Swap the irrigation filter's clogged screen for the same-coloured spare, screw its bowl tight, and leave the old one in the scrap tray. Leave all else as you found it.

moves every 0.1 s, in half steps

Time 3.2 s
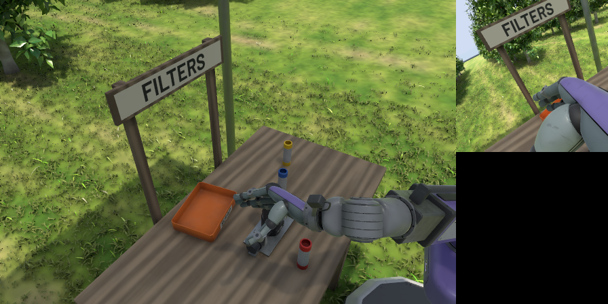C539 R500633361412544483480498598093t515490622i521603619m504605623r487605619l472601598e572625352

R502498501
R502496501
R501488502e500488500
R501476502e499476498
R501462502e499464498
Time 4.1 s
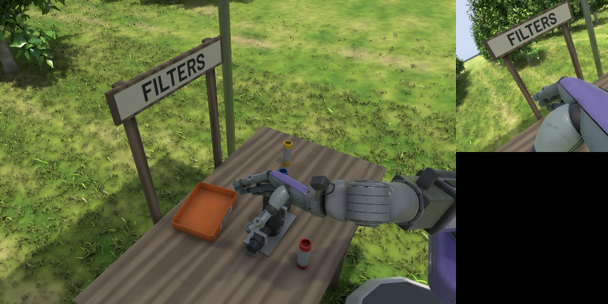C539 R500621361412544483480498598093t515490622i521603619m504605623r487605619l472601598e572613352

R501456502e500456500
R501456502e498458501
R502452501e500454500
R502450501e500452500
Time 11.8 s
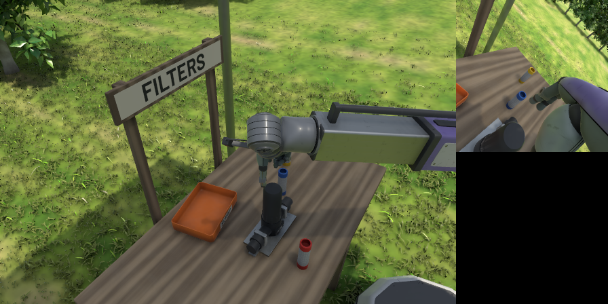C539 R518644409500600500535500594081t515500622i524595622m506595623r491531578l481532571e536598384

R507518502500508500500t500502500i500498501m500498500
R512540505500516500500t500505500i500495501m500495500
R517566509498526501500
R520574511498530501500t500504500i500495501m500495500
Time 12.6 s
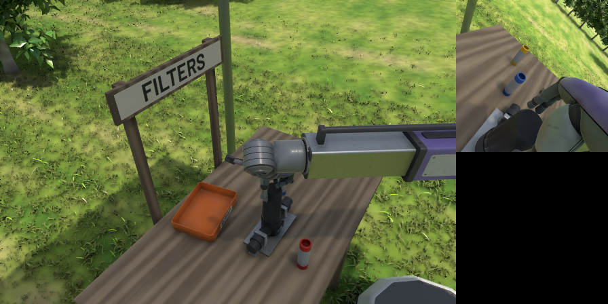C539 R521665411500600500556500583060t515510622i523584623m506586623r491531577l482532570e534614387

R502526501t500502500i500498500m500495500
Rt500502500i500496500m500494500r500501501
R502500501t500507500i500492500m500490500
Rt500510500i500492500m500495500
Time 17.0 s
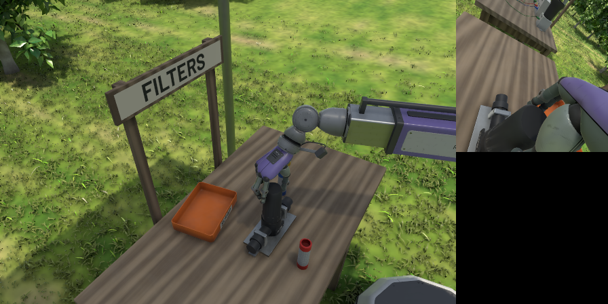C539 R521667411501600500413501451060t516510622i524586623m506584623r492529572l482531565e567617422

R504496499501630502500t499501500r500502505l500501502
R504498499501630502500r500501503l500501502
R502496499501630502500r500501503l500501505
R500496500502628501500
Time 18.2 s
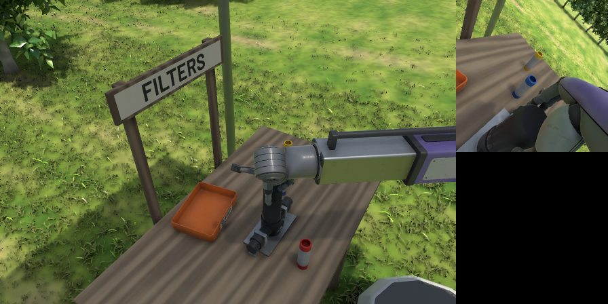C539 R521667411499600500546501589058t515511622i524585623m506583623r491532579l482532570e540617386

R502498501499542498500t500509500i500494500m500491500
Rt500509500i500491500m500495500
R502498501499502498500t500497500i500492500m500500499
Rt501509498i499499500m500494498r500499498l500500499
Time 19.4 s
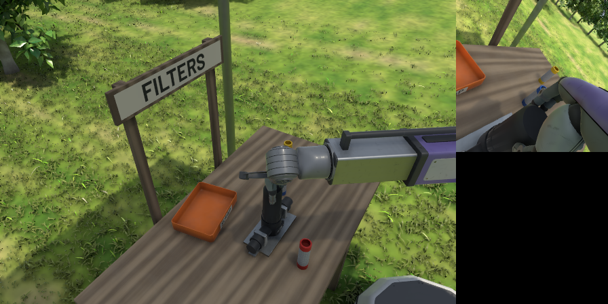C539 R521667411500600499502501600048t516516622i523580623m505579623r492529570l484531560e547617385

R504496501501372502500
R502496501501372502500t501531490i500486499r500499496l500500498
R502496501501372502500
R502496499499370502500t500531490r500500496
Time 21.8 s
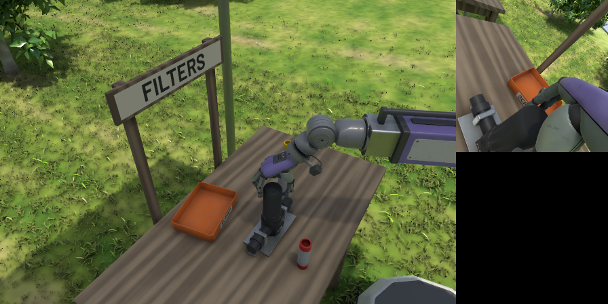C539 R522667411501600499402501521059t515510622i524584623m506584623r491530575l482531566e574617409

R500496500502630501500r500501503
R500496500502630501500
R501496502502630501500l500501502
R501496502502630499500
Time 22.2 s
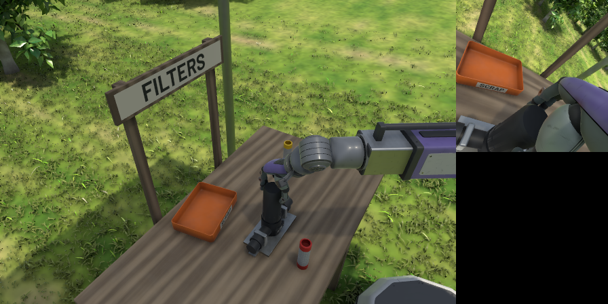C539 R522666411499600499450501586059t515511622i524584623m507584623r491531578l482532570e566617392

R501496502502630499500
R500496500501630498500
R501498502501632498500
R501498502501622498500t500502500i500499500m500498500
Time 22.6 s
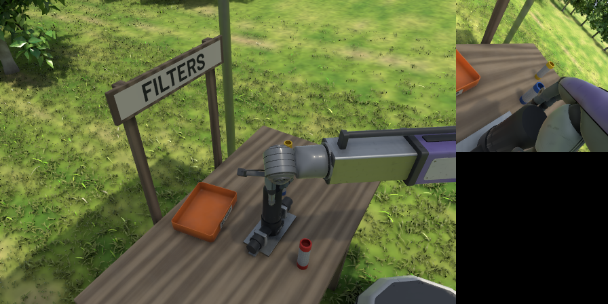C539 R521666411499600499531501595059t515511622i524584623m507584623r491531578l481532570e545617385

R502498501501586498500t500505500i500495500m500495500
R502496501499542498500t500509500i500492500m500491500
Rt500509500i500496500m500495500
Rt500503499m500498499
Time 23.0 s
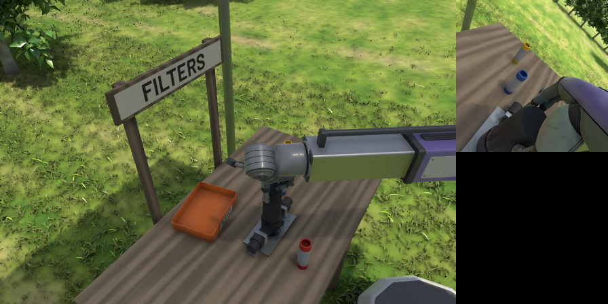C539 R521666411499600500556501583051t515515622i524581623m507581623r491531578l481532570e535617387

R502498499t502516497i499492500m499492498r500499496l501499498
Rt503528492i498485499m499485496l502499496
Rt503531491i498483498m499483496r500499496
R502498501500476500500t503531490i498482497m500482495r500499496l502500496
R502498501500432500500t503531490i498481497r500499496l502500496
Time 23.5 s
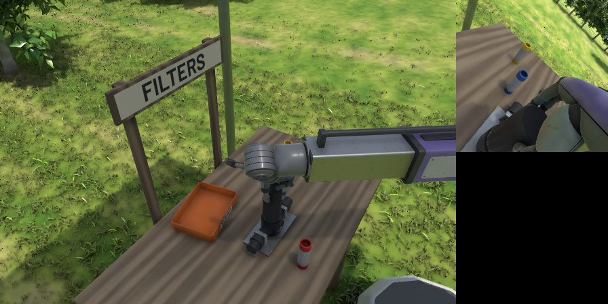C539 R521666411500600499552501585048t515517622i524580623m506579623r491530574l483531566e536617387

R502496501500392500500i498482498r500499496
R502496501501374502500r500499496l501499496
R502496499501370502500
R502498499501370502500r500499496l500499496
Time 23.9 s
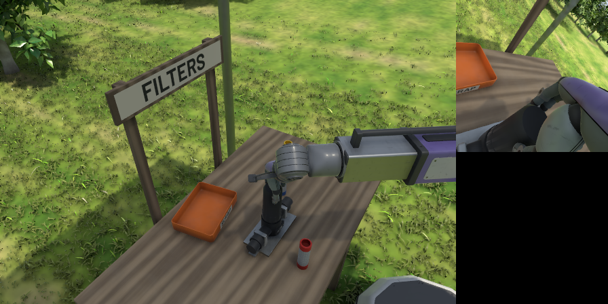C539 R521666411500600499482501598048t515516622i524580623m506579623r492529570l484530561e555617387

R502498499501370502500r500499496
R502498499501370504500
R502498499499370504500r500500496l500501499
R502498501499370502500
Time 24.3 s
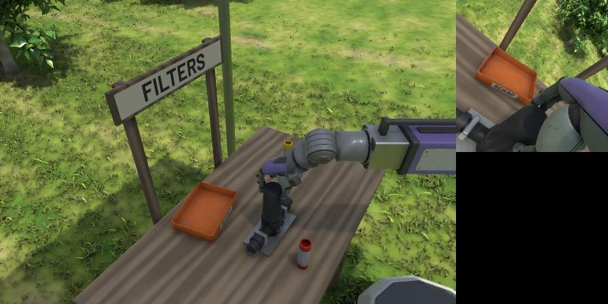C539 R522666411501600500415501552048t515517622i524580623m506579623r492528567l483530558e572617399

R502496501499370502500
R502496501499372502500
R502498499499372502500r500500497l501500500
R502498499498370501500
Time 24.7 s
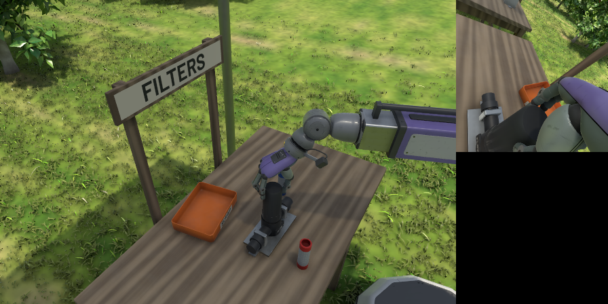C539 R522666411501600501404501472048t515517622i524580623m506579623r492528565l483531557e572617417

R502496499498370501500t501516496i499491499m500491498r500500499
R500496500498370501500t501500500i500501500m500501500r500500501l500500501
R500496500496394501500
R502496499498438501500t500499500i500501500m500501500
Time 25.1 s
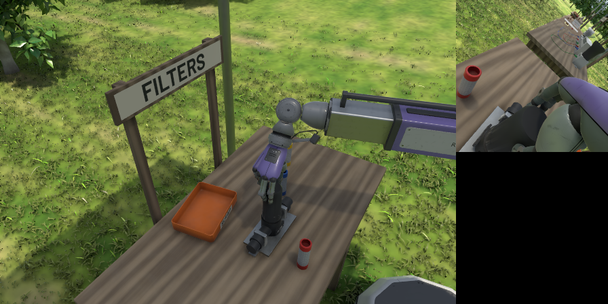C539 R521666411500600501447501415050t515515622i524581623m506580623r492528565l483531557e556617430

Ri500501500m500501500
Rt498500499i500502500m500502500
R502500501499524498500t498497499i500504500m500505500
R501500502499568498500i500503500m500504500
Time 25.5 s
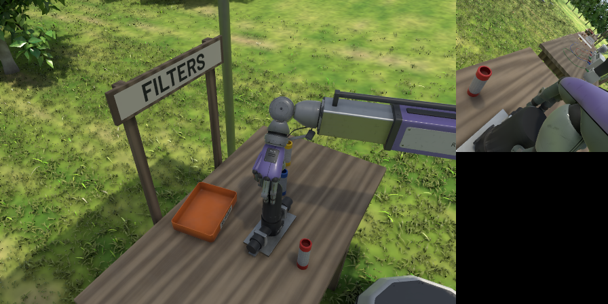C539 R521666411500600500459500409055t515513622i524583623m506583623r492528566l483531557e554617431

R502498501500608500500t499497500i500501500m500502500
R504496499500626500500m500499500r500500503l500500502
R504496499501630502500t501500500r500500505l500500509
R502498501501630502500t501501500r499502508l499501507
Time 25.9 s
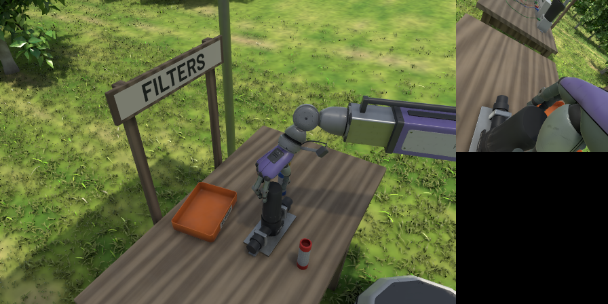C539 R522666411501600500413501450059t514510622i524584623m506584623r492528567l483531558e569617420

R502498501501630504500m501500500l500500505
R502496499501630502500r499502505l500500505
R500496500502630501500r500501503l500500505
R500494500502630501500r500501503l500502506
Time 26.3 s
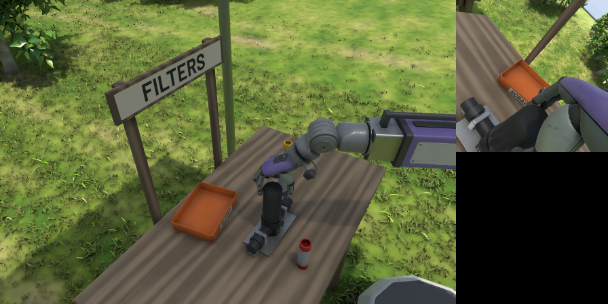C539 R522666411501600498408502540058t515511622i524584623m507584623r491530576l482531567e573617402

R501496502504632501500l500502504
R501496502502632501500l500501502
R499496502502632499500
R501496502502630499500
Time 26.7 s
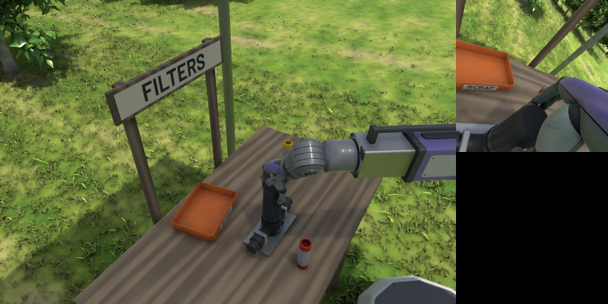C539 R522666411499600498469501595058t515511622i524584623m507584623r491531578l482532570e559617388

R501496502501630498500
R501498502501630498500
R501496502501606498500t500502500i500496500m500497500
R501496502501562498500t500505500i500493500m500493500
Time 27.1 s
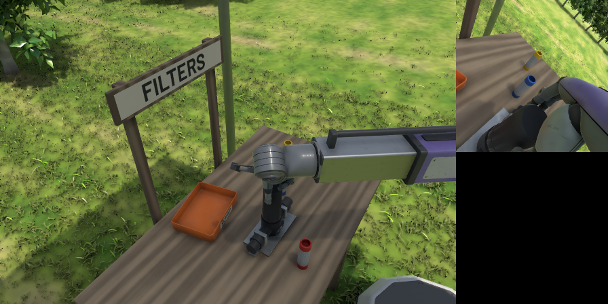C539 R521666411499600499540501592058t515511622i524584623m507584623r491531578l482532570e538616386

R502496501501524498500t500509500i500495500m500490500
Rt500509500i499500500m500499500
Rt500506499i499496500m499497499r500500499
Rt501518496i498489499m499490497r500499496l501500497
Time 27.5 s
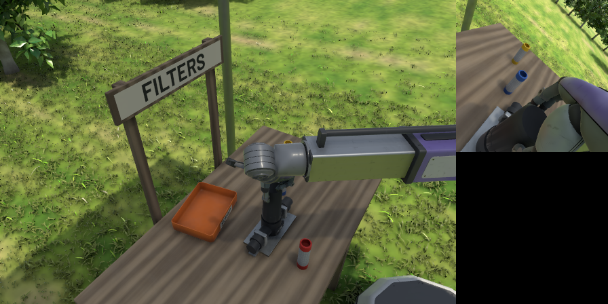C539 R521666411500600500555500583051t515515622i524582623m507581623r491531578l482532570e535616387

Rt502529492i498481498m499482495l502499496
R502498501500494500500t503530492r500499496
R502498501500454500500t503531491i499480498m500482496r500499496l502499496
R502498501500410500500r500499496l501499496
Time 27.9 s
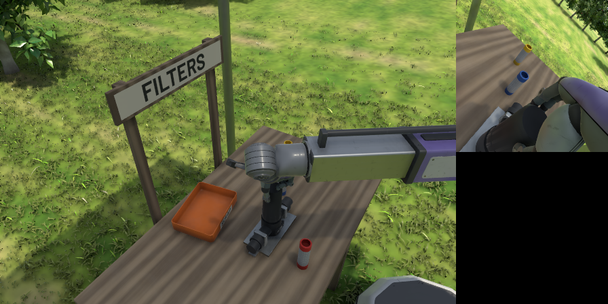C539 R521666411500600500548500588048t515516622i524580623m506579622r491530574l483531565e536616386

R504498501501380502500r500499496
R502498499501372502500t503532490r500499496l501499496
R502498499501370502500r500499496
R502498499501368502500
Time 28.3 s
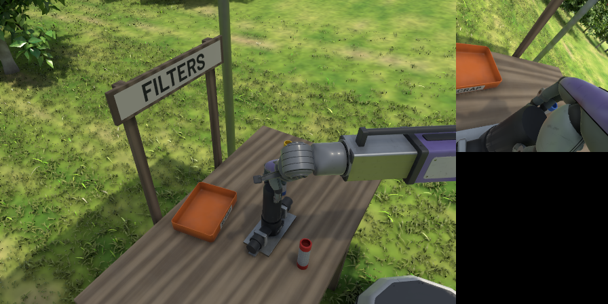C539 R522666411500600499471501596048t515516622i525579623m507579623r492529570l484530560e558616387

R502498499501370502500r500499496l500501498
R502498499501372502500
R502498499499372502500r500500496
R502498501499370502500t504532490l500501499
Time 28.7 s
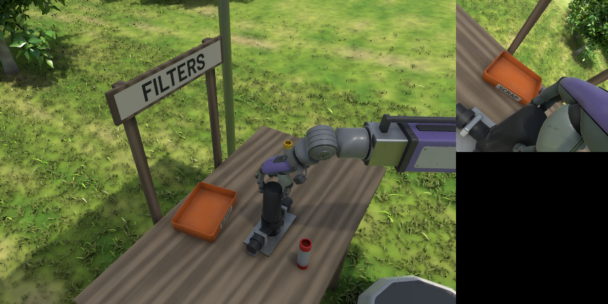C539 R522666411501600500410501543048t514516622i525579623m507579623r492528567l483530558e573616401

R502498501499372502500
R502498501499372502500r500500497
R502498499499370502500
R502498499496370501500t503524494i498486499m499486497
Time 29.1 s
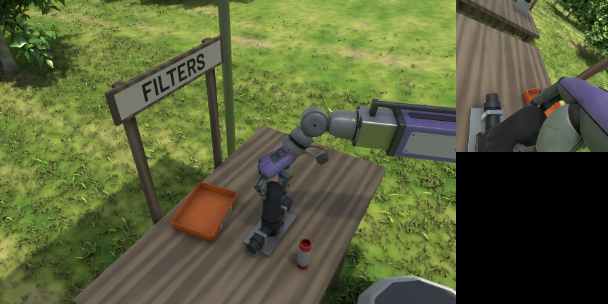C539 R522666411501600501404501472048t514516622i525579623m506579623r492528565l483531557e570616419

R502498499496368501500t501509499i499495500m500495499r500501500
R502498499498378501500t501500500i500501500m500501500r500500501
R502498499498416501500t500499500
R502498499498458499500i501501500m500501500
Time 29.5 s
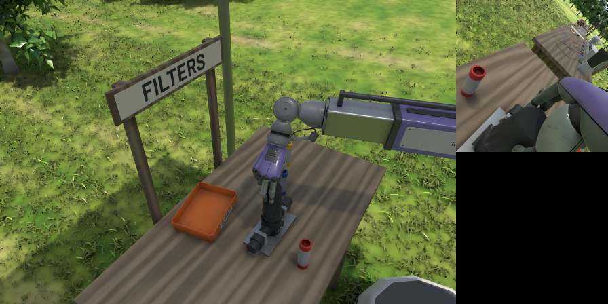C539 R521665411499600501458500409052t515514622i524581623m506580623r492528566l483531557e555616430

Rt499500500i500501500m500501500
R502498501499506498500t499498500i500503500m500504500
R502498501500546500500t499497499i500504500m500505500
R502498501500590500500t499497499i500502500m500503500
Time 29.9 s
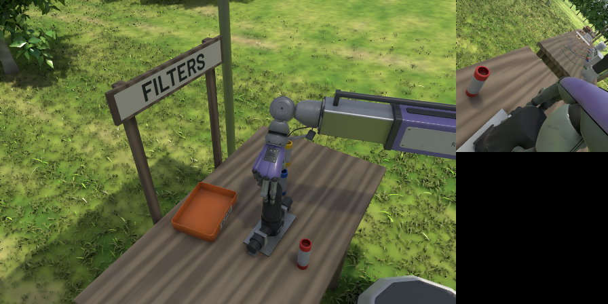C539 R521666411500600500454500411057t514512622i524583623m506584623r492528566l483531557e555616430

R504498499498620501500t500498500r500500503l500499504
R502498499500630500500t501500500r499501505l499500504
R502496499501630502500r500501505l499501509
R502496501501628502500t501501500i499500500r500501503l500501508
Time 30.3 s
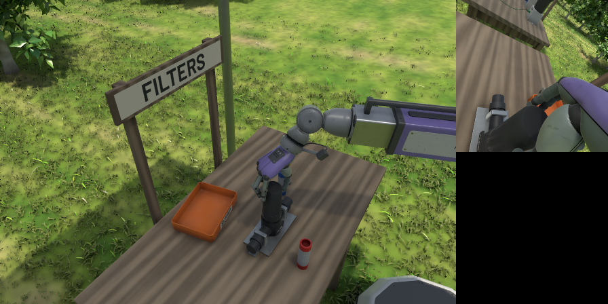C539 R522666411502600500405501470059t515510622i524584623m506585623r492529571l482531561e571616418

R502496501501630504500r500502506l500501505
R502496499501630502500
R500496500502630501500l500501502
R501496502502630501500r500501502l500501504
